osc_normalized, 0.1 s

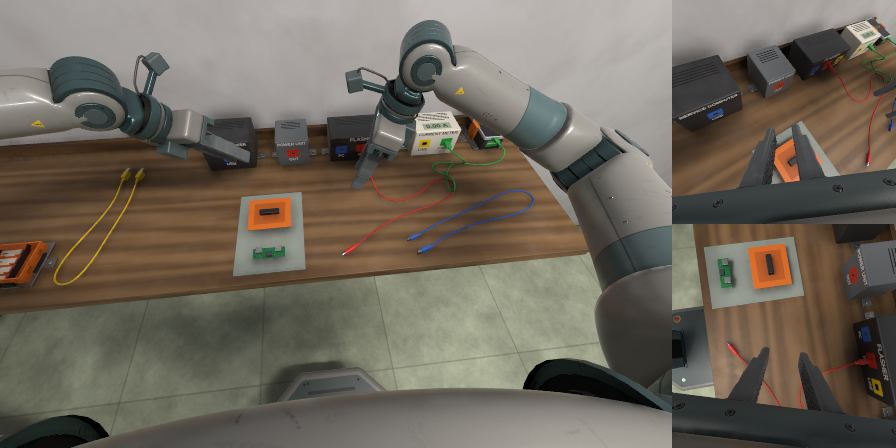R 552 -101 135, 10 28 -96, 96 -29 1, 45. L 608 158 161, 40 -48 -78, -43 -85 30, 25. Base. Camera 128 -6 566, 57 -6 -82, -10 -100 0

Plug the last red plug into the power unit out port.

[-0.082, 0.029, -0.018, -0.062, 0.006, 0.174, 0.29, -0.005, 0.050, 0.002, -0.067, -0.034, 0.165, 0.61, 0.000, 0.000, 0.000]
